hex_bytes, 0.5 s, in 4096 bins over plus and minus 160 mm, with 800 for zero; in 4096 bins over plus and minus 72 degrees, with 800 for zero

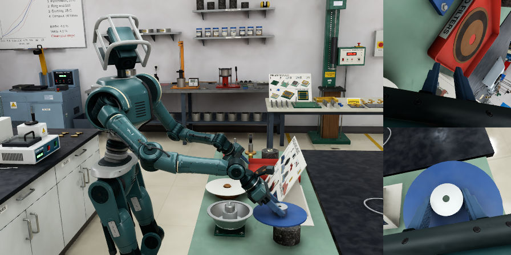R 286 620 1238, 71 71 -6, -9 1 -100, 53. L 257 707 1923, 65 72 25, 65 -70 30, 27. Base. Camera 1564, -1 25 97, 100 3 0

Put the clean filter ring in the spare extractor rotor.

8008008008008008009C07A13EE3E371367D932C1A800800800
